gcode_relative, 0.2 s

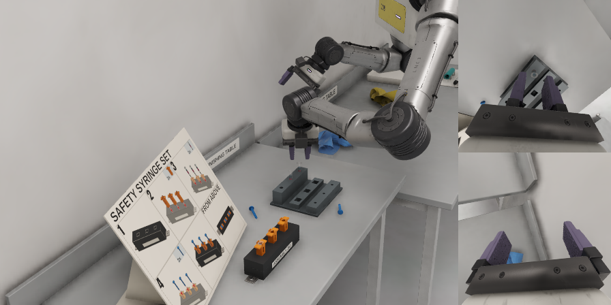R 314 -238 151, 67 0 -74, 58 -62 52, 94. L 373 127 106, -4 -30 -95, -99 13 0, 31. Base. Camera 682 1614 837, -7 -90 -43, -99 10 -5

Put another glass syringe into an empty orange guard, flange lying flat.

T2 G91 G1 X-0.3 Y0.2 Z-10.6 A0.0 B0.0 C-0.5 S24.7
